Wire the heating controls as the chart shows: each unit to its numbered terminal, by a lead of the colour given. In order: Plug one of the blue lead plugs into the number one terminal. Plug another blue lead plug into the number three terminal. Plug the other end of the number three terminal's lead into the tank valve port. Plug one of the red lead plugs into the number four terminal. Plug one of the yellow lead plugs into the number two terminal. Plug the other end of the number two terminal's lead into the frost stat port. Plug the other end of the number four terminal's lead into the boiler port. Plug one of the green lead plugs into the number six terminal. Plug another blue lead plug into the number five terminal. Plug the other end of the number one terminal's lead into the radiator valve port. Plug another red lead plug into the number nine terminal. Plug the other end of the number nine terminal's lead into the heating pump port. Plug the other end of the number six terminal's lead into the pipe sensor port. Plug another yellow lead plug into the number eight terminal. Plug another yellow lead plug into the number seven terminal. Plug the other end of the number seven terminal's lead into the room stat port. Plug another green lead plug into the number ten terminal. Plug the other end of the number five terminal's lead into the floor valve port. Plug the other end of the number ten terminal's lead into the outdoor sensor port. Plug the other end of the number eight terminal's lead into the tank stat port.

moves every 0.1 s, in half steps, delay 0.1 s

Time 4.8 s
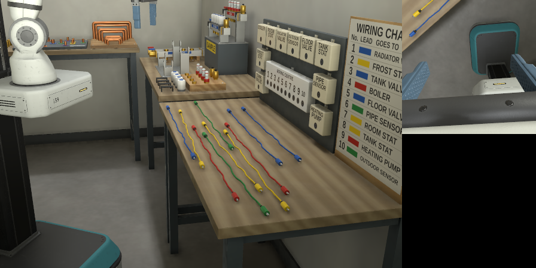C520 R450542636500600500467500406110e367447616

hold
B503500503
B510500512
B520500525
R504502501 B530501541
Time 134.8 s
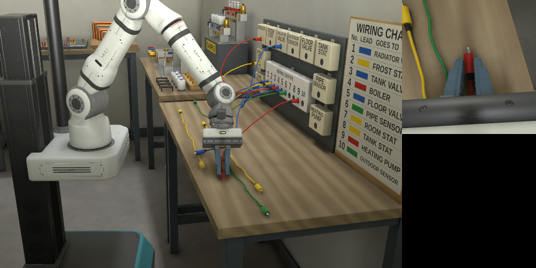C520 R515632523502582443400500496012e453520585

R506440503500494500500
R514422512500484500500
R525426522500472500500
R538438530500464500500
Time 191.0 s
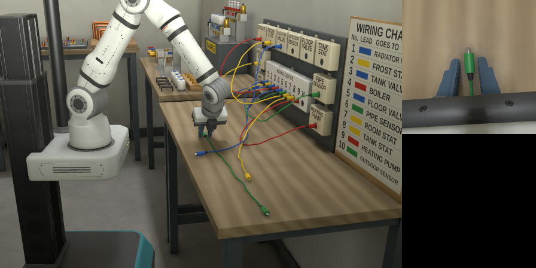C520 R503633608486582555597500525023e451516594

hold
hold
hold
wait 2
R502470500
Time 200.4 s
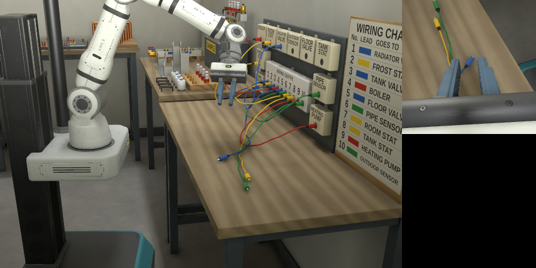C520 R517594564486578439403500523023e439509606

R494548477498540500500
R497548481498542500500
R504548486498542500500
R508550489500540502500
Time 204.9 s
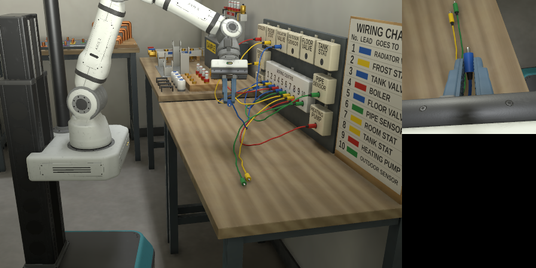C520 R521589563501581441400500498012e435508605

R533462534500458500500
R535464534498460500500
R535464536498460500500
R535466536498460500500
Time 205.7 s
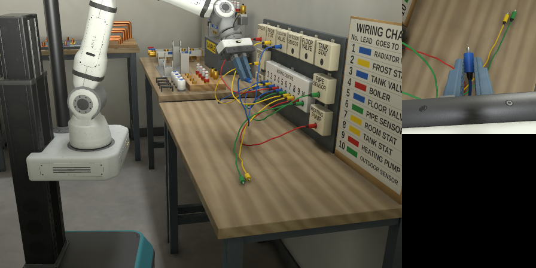C520 R535575578534580450417500444012e426505608

R538470541498458498500
R540474541498460498500
R540474541500460498500
R540476541500460500500
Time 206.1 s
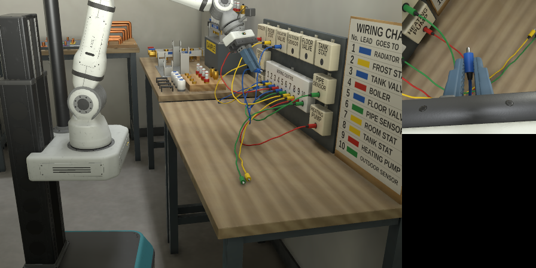C520 R543569586548579461437500422012e424504609

R540476541500460498500
R540478543500460498500
R542480541500458498500
R544482541500458498500
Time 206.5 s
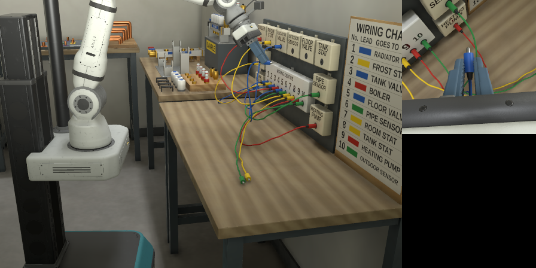C520 R552564594557578476461500408012e426505609

R544484539500460498500
R546488540500460498500
R547492536500460498500
R549498534500458498500
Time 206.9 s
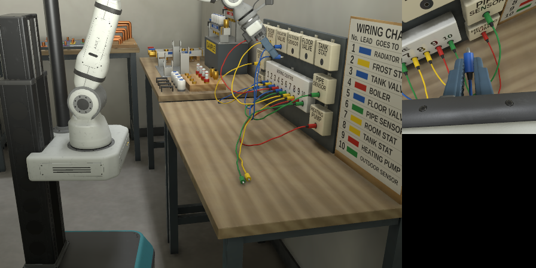C520 R561561602563578493489500401012e431506608

R552502531500460498500
R556508527500462498500
R555512525500468498500
R536510516500480498500
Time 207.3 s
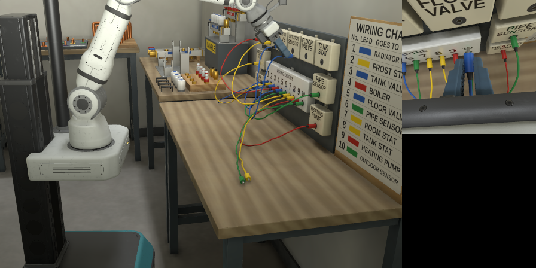C520 R572562608563577511516500401012e441510607

hold
hold
hold
hold
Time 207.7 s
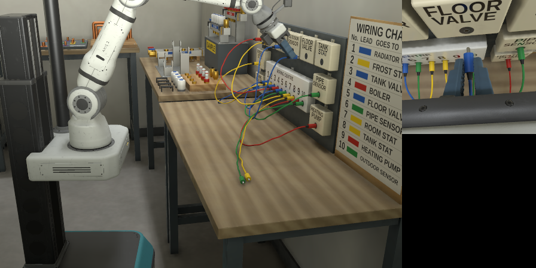C520 R575563610563577514522500402012e446512606

R512496502
R521496505500500502500
R529498507
R527500506
R523498506500500498500
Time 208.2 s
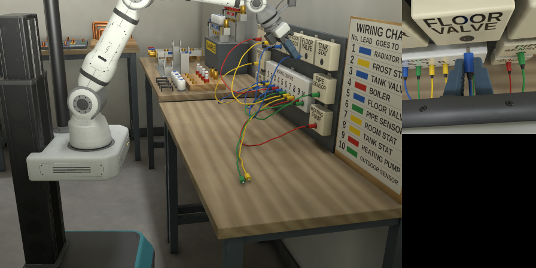C520 R579563611562577514522500402012e450514607

R521502505
R520500503
R521502505501500496500
R523502506
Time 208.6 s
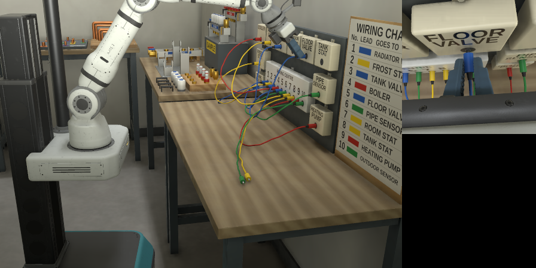C520 R582563611562577514522501402012e453517607

R523504506501500494500
hold
R519504505
hold
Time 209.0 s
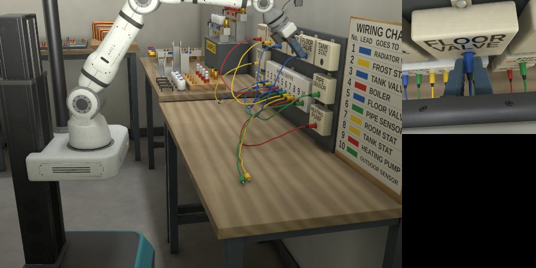C520 R583563612562577515522501403011e455517607

hold
R508502501500502498500
R498500498498502500500
R496500497
R496500497500500500500
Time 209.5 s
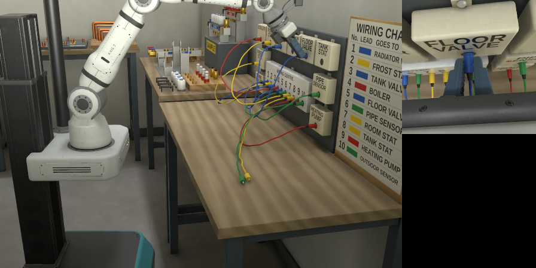C520 R583563612562577514522500402011e454517607

hold
hold
R496500497500500502511
hold
hold
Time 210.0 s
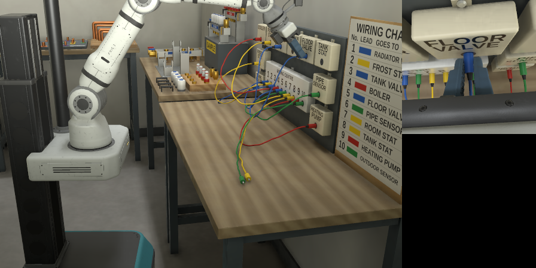C520 R583563612562577514522500402011e454517607

hold
R496494499
R483476495
R464454486500504500500
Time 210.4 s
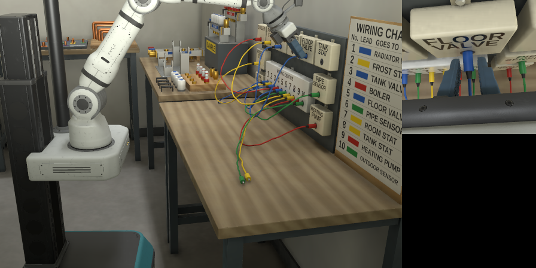C520 R583563611561578514522500402022e454517607

R445452467500516500500
R436464445500528500500
R436486429500534500500
R441506424500538500500
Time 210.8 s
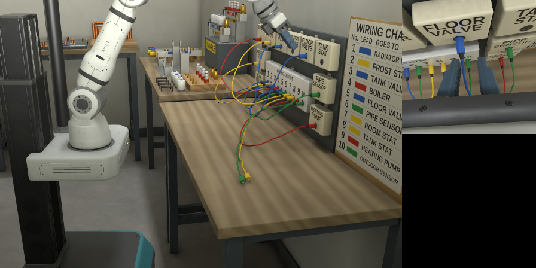C520 R573554605563577508512500401022e444511606

R448524423500538500500
R452532421498538500500
R454538420498538500500
R458544422500540500500
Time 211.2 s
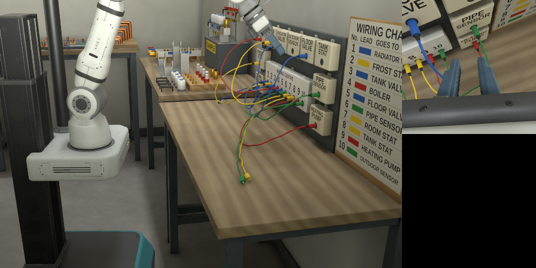C520 R562558589563577491486500401022e433507605

R459548425500540502500
R463552425500538502500
R465554428500538500500
R465558428500538500500
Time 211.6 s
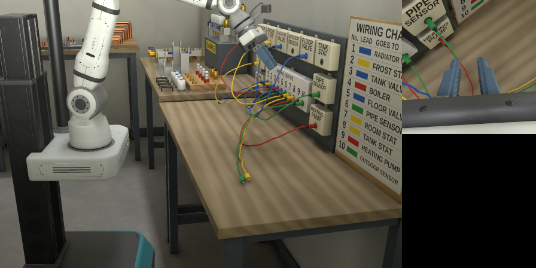C520 R554567574558577474459500409022e429506604

R467560430498540500500
R469560430498540500500
R468562432500540500500
R468562432500538500500
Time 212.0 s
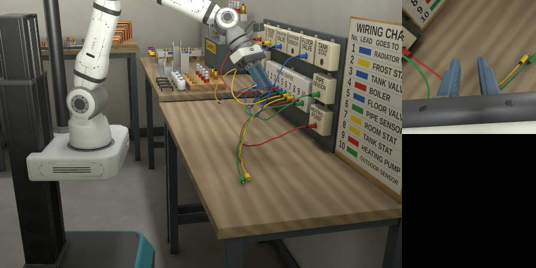C520 R547580559549577459436500423022e431507602

R468564434500538500500
R470564434500538500500
R470566434500540500500
R472566437498540502500
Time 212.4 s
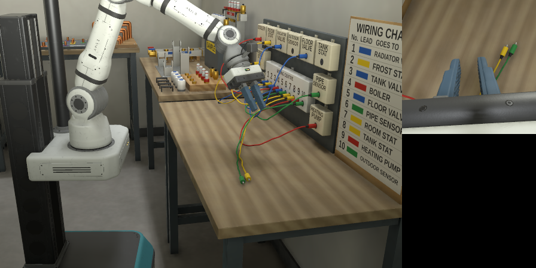C520 R540593546537577448418500443022e437509599

R469566438498540502500
R469566440500538500500
R469568440500538500500
R467568442500538500500
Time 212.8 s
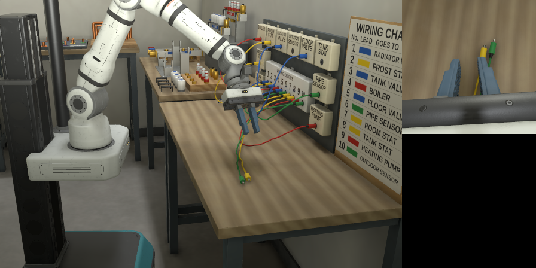C520 R534606533521577440405500467022e446514594

R468566446498532500500
R471558453498524500500
R482536471500514500500
hold
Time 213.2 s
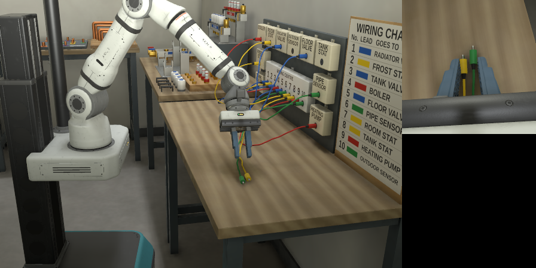C520 R528620522507577436401500489022e454520587

hold
hold
R502508486
R505516470
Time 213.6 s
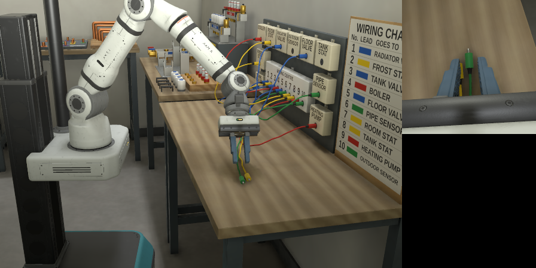C520 R527621520505577436400500492022e455521586

R504526460
R502532462
R498538471
R497538481
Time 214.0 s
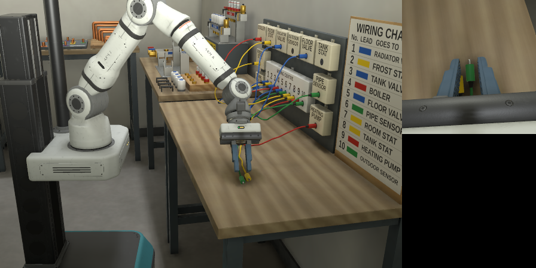C520 R528626514505577436400500492022e458524582

R493528491
R488516496
R482506499
R475500502
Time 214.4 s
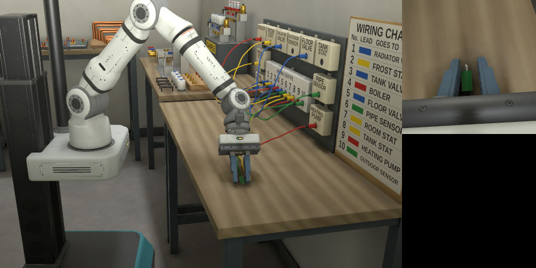C520 R527632511505577436400500492022e460527580

R473498502
R477496502500502500500
R489484506500510500500
R499470516500520500500
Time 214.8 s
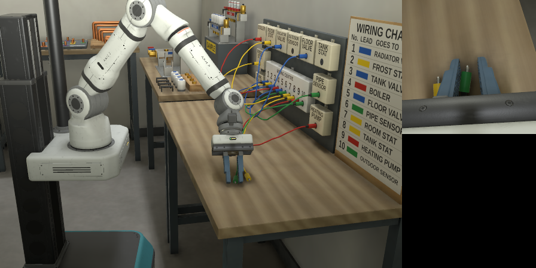C520 R522632511505577436400500492022e458525580

R508468528500528500500
R511476532500530500500
R508488524500522502500
hold
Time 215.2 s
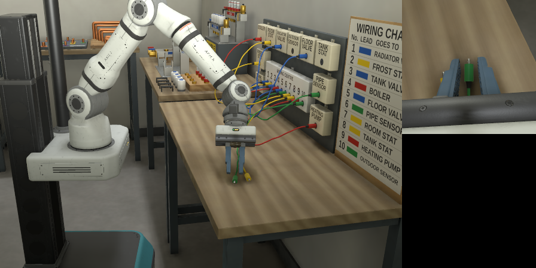C520 R523627516494577436400500509022e459524583

hold
hold
R498512500
R498526502
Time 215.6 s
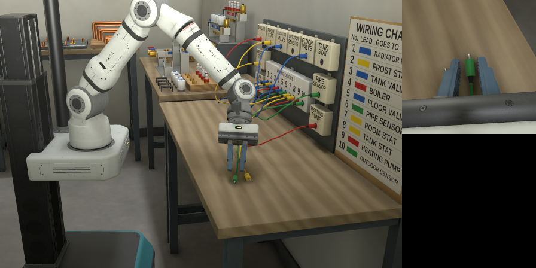C520 R523626517491577436401499513022e460525584

R500532502
R500528502
R500518500500502498500
hold
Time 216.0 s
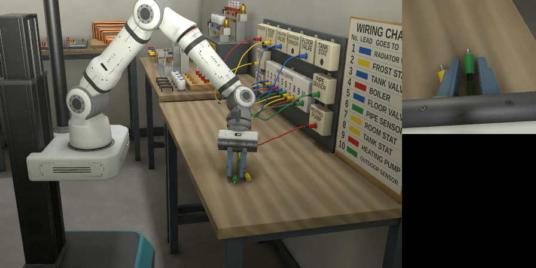C520 R523632518491577436401499513022e462527583

R500500500500500500500
R498498500500500500477
hold
hold
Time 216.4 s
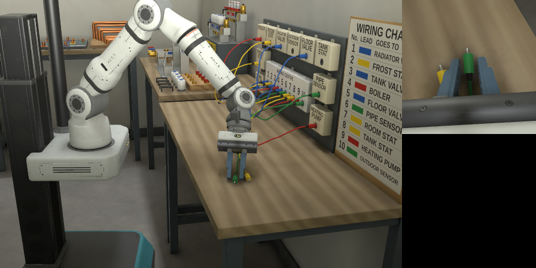C520 R523632517491577437401500514021e463528583

hold
hold
hold
hold
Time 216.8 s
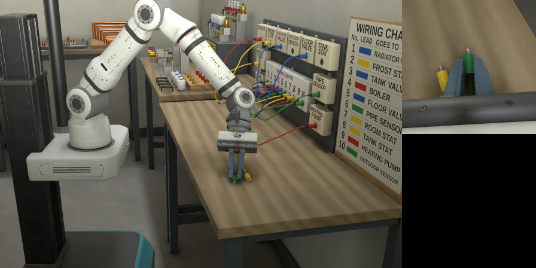C520 R523632517491577437401500514012e463528583

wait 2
R502468502500498500500
R503436507500494500500
R506410523500484500500
R512408540500472500500
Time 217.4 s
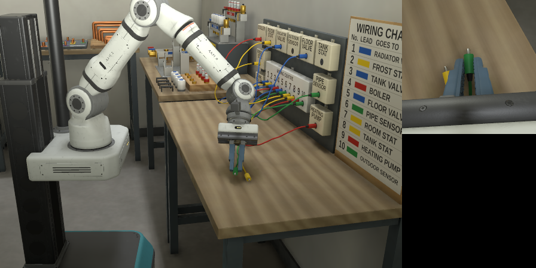C520 R523624518493577436401500511012e460525584

R517412557500464500500
R518418568500460500500
R519424574500460500500
R518428578500460500500
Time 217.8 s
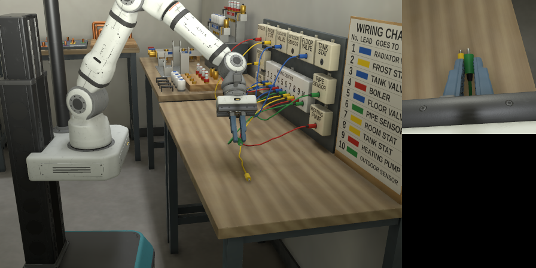C520 R527607530509577436401500486012e448515592

R520434580502460500500
R521436582502460500500
R521438586500460500500
R520440588500460500500
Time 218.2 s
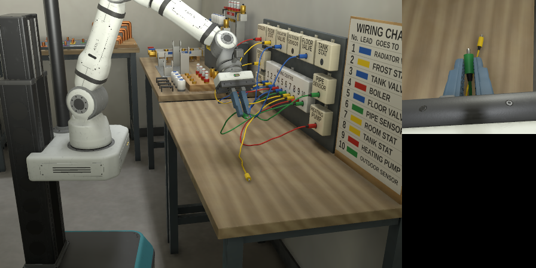C520 R531593547526577442409500459012e435508600

R520442590500460500500
R520444590502460500500
R520446592502460500500
R521448595500460500500
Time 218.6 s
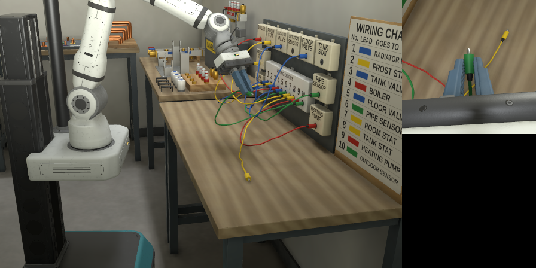C520 R535581566542577451424500435012e425505605

R521452597500460500500
R521452597500460500500
R523454597502460500500
R523456599502460500500
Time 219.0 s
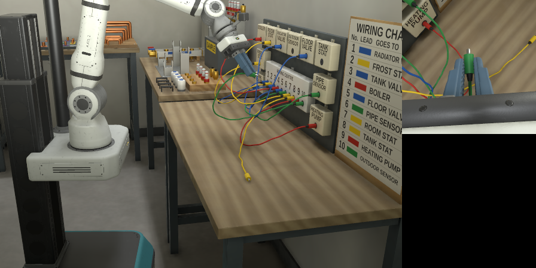C520 R539571585553577464445499416012e419503608

R524460601502460498500
R526462601500460498500
R530466602500460500500
R535472601500460500500
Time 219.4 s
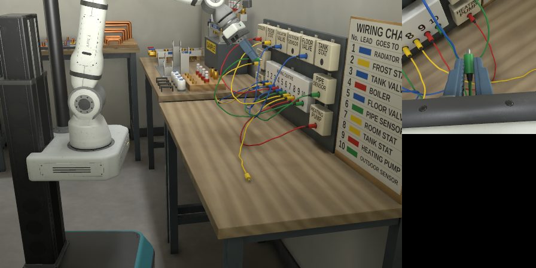C520 R544563606561577481471500404012e417503610

R543480600502458500500
R549488597502458500500
R561498589502460500500
R571508576500462498500
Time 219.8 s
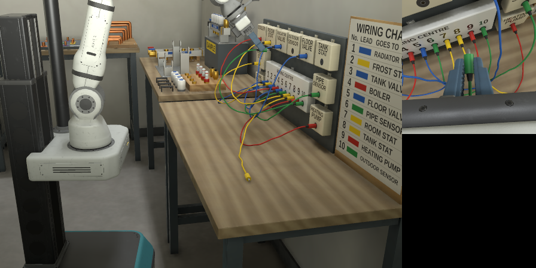C520 R553559626564577499499500400012e423504612

R576516559500466498500
R571520540500474500500
R546514519502486500500
hold
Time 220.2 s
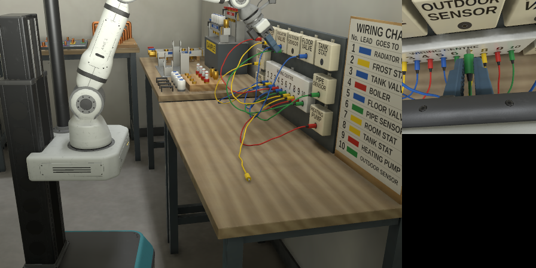C520 R568563637562577513521500402012e438509615

R500498500500498498500
hold
hold
hold
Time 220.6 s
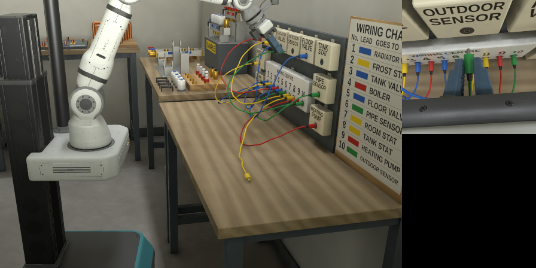C520 R569563637563577514522500402012e440510615

R510498502
R523498506500498498500
R531500507
R529500507
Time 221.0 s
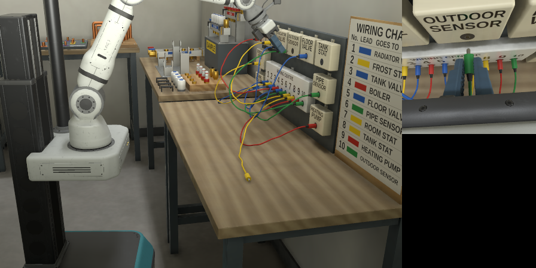C520 R572563638563576515523500403012e442511615

R523498506500500498500
R521500505
R517500505501500496500
R520502503
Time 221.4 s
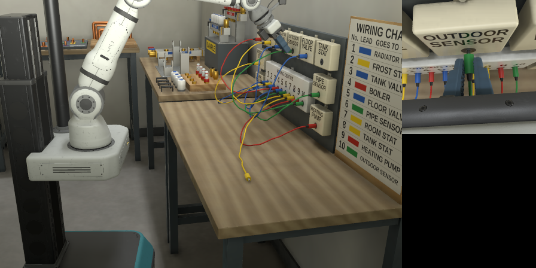C520 R576563639563576515523500403012e447513616

R520502503501500496500
R520502503501500496500
R516504503
hold
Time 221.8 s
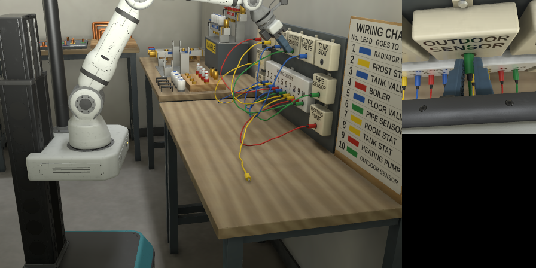C520 R577563639564576515523500403012e449514616

hold
R506500501500500498500
R496500499500500502500
R494498499
hold
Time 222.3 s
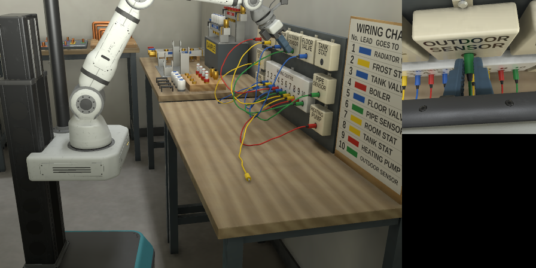C520 R577563639563576515523500403012e448514616

hold
R494498499500500502511
hold
hold
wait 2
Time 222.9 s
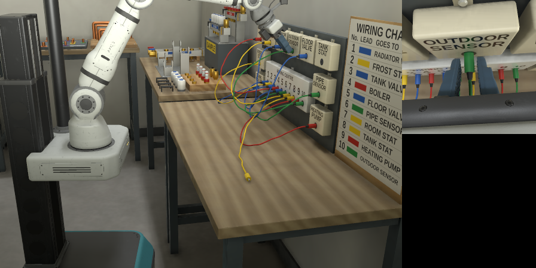C520 R577562639563576515523500403023e448514616

hold
R490488496
R475466492
R455452475500508500500
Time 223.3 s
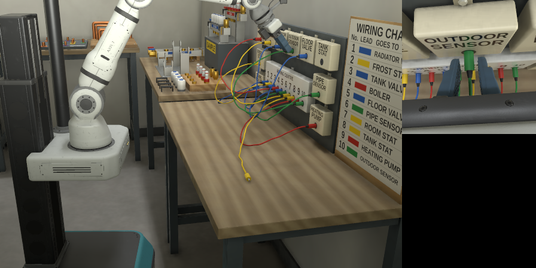C520 R576561639563576515523500403023e448514616

R439454450500520500500
R435472427500530500500
R437492413500536500500
R446512406500538502500
